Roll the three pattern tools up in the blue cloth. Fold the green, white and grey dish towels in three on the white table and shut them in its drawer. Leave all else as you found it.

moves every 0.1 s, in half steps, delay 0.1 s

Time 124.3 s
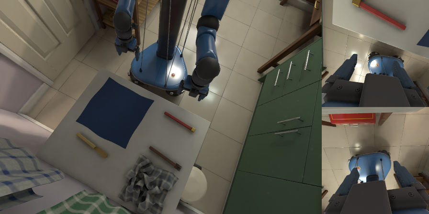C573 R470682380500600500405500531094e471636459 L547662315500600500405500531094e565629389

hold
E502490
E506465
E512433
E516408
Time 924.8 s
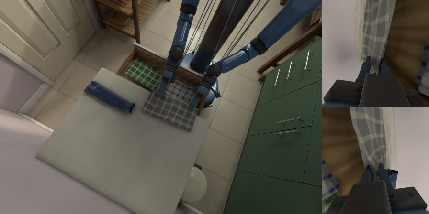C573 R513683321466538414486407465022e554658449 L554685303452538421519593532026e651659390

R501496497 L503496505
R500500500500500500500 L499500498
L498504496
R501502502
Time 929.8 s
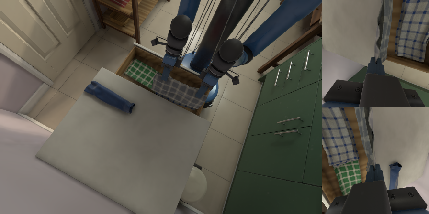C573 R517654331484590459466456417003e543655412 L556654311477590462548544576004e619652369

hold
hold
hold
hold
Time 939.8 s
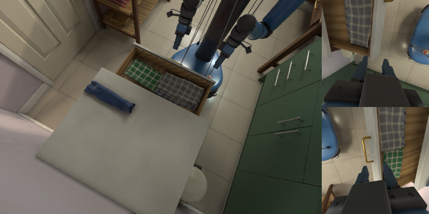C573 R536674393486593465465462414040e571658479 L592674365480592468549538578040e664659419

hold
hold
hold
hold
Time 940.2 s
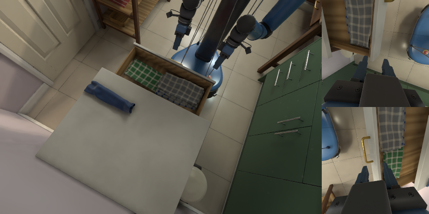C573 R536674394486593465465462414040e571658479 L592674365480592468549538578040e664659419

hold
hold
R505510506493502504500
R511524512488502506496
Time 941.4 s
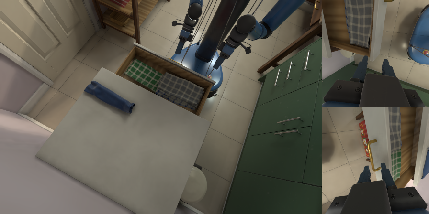C573 R542694397471575441467434432031e574648510 L592674365480593468549538578040e664659419

R498536483493502504500
R495526487496502502500
R493520486
R493518486
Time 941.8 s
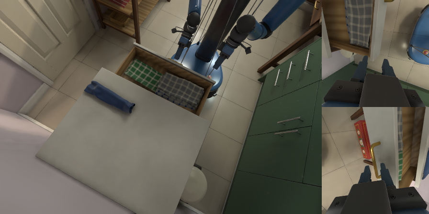C573 R542702393468571437468429437028e572649508 L592674365480593468549538578040e664659419

R493518486
R494516485
R494512489
R496508493
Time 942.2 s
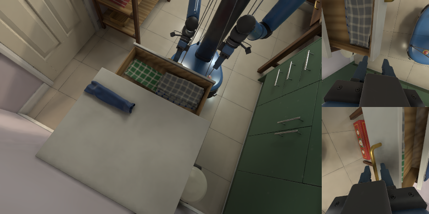C573 R540706390468571437468429437028e572651504 L592674365480593468549538578040e664659419

R497504495
hold
hold
hold
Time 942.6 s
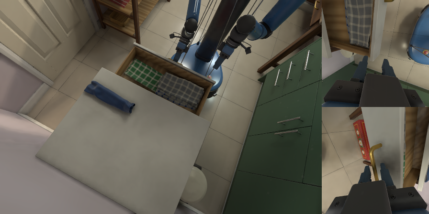C573 R540707389468571437468429437028e573651503 L592674365480593468549538578040e664659419

R501500502500500500472
hold
hold
hold
hold
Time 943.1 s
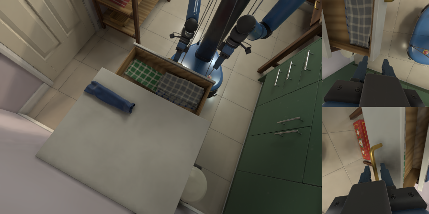C573 R540707389468571437468429437024e573651503 L592674365480593468549538578040e664659419

hold
hold
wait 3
R494498489498500501500
R488498477496500502500
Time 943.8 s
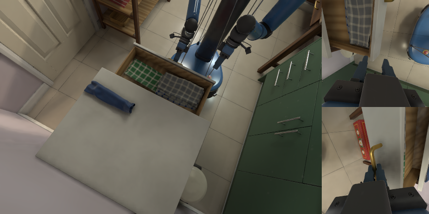C573 R540707389468571437468429437010e573651503 L592674365480593468549538578040e664659419

R479498459495500503500
R471498443493502504500
R468498438491502505500
R468498438491500505500
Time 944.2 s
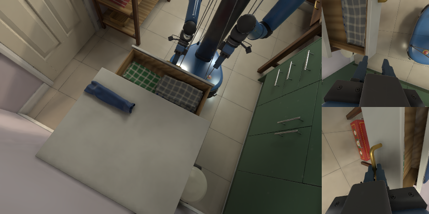C573 R536707382467569435469428438010e573653498 L593674365480592468549538578040e664659419

R469498440493500504500
R472498440493500504500
R471496439491502505500
R471496439490502503500
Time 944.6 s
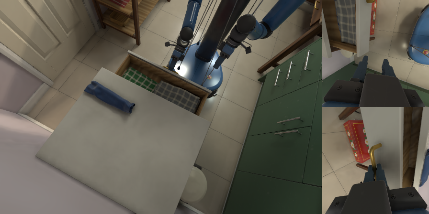C573 R531707372466566433471425441010e572656488 L593674365480592468549538578040e664659419

R471496439490500503500
R471496439490500503500
R471496439491500505500
R471496439493500504500
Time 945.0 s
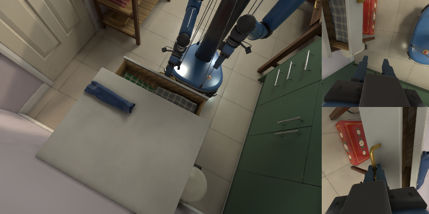C573 R525707361464562430472421445010e569658479 L593674365480592468549538578040e664659419

R471496439490500503500
R471496439490500503500
R471496439491500505500
R471496439491502505500
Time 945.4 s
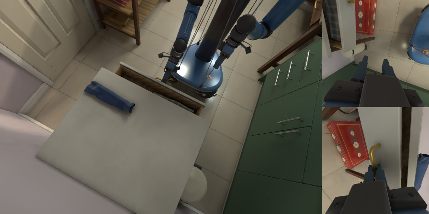C573 R520707351463558427474418449010e567659469 L593674365480592468549538578040e664659419

R472494440491502505500
R472494440492500502500
R472494438492500502500
R472494438490500503500
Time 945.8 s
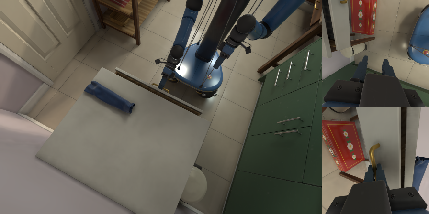C573 R515707340462554425476416452010e563658459 L593674365480592468549538578040e664659419

R472494438490500503500
R471494440491500505500
R476494449493500504500
R483494459494500501500
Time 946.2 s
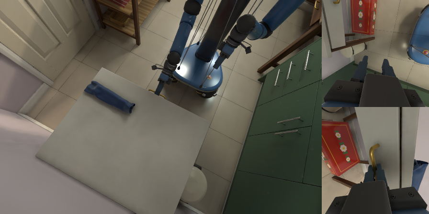C573 R509707330460549422478413456010e559657449 L592674365480592468549538578040e664659419

R490494472
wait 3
R496494484
R494494480
R493494479
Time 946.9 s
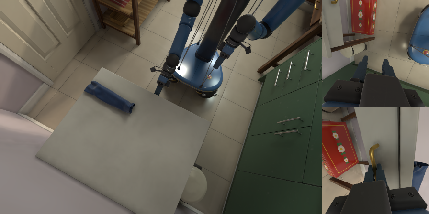C573 R508707328460548422478412457010e558656445 L592674365480592468549538578040e664659419

R493494477
R493494477
R493494479
R493494479
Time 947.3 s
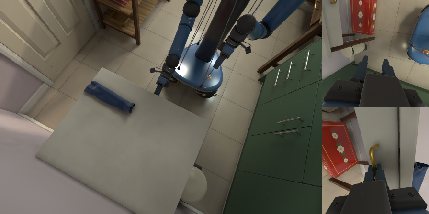C573 R507707326460548422478412457010e557655444 L592674365480592468549538578040e664659419

R493494479
R493494479
R493494479
R493494479
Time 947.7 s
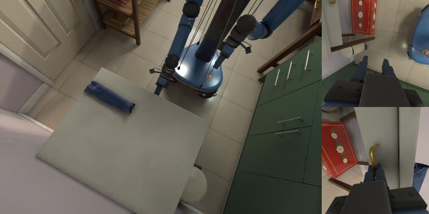C573 R507707325460548422478412457010e557655442 L592674365480592468549538578040e664659419

R493494479
R493494479
R493494479
R493494479
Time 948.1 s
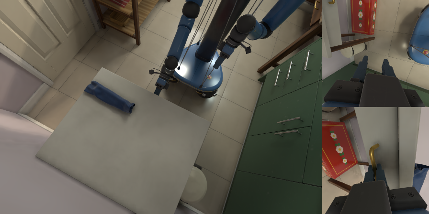C573 R506707324460548422478412457010e556654441 L592674365480592468549538578040e664659419

R493494479
R493494479
R493494479
R493494477
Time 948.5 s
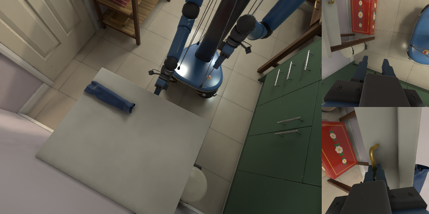C573 R505707322460548422478412457010e555654439 L592674365480592468549538578040e664659419

R493494477
R493492479
R493492477
R492492475
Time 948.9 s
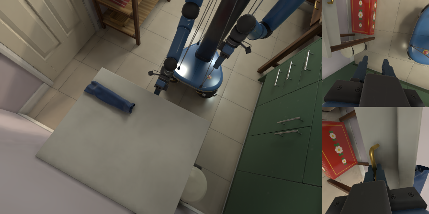C573 R505707322460548422478413457010e555653438 L593674365480592468549538578040e664659419

R490492472
R488490472
R488488472
R487488471
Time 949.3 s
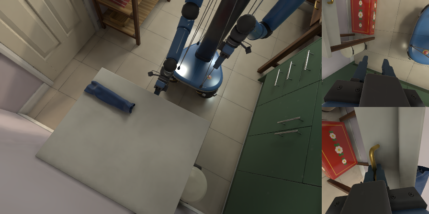C573 R505707321461549422478413456010e554653437 L593674365480592468549538578040e664659419

R487488471
R488486472
R499502498500500500500
hold
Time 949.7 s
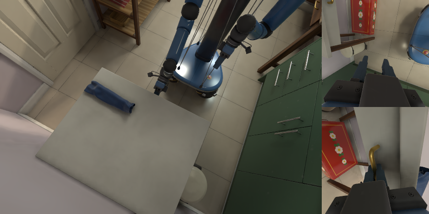C573 R504708320461549422478413456010e554652436 L593674365480592468549538578040e664659419

hold
hold
hold
hold
